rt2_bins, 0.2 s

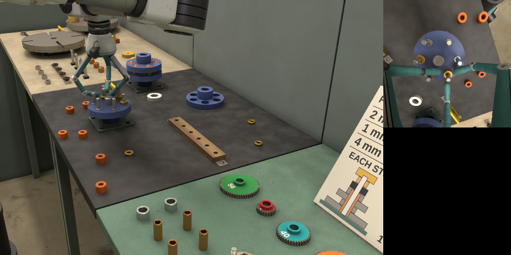R 433 60 49, 0 0 -100, -24 97 0, 32, tips 0 -22 167, 19 11 167, -20 11 167. Base. Camera -199 -910 524, 64 63 -44, 70 -71 1

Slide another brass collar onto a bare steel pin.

0 146 107 144 127 129 137 207 128 128 128 128 128 128 128 128 128 128 128 128
